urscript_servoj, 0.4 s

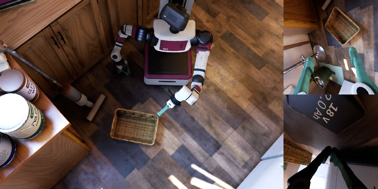R joints -41 29 66 -69 49 -133, 109 -330 85, 43 48 -77, -75 67 0, 0. L joints 75 4 64 -143 104 -100, 562 -60 558, 28 -48 -83, -62 57 -54, 100. Torso joints 185. Camera 1020 -202 2190, -32 0 -95, -2 100 1
servoj([-0.7163, 0.5134, 1.1493, -1.2012, 0.8533, -2.3224]) # right
rq_move(255) # right
servoj([1.3143, 0.0708, 1.1124, -2.4915, 1.8113, -1.7400]) # left
rq_move(0) # left
set_torso([0.185])

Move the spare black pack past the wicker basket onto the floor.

servoj([-0.7031, 0.6030, 1.1817, -1.2960, 0.9008, -2.3512]) # right
rq_move(150) # right
servoj([1.3140, 0.0715, 1.1133, -2.4911, 1.8119, -1.7396]) # left
